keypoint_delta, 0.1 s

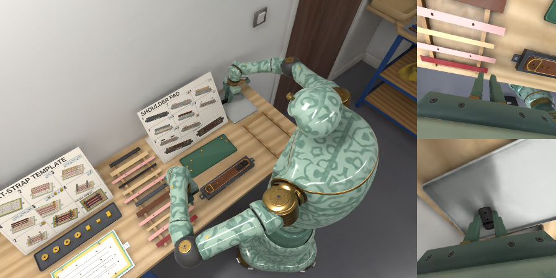R 79 1259 1101, -19 98 -9, 45 0 -89, 26. L -114 1178 444, 11 98 -14, 80 -1 60, 14. Base. Camera 1277, -2 84 55, 100 3 0

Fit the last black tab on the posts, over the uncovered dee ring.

R500485500512499477489499524 L500500500
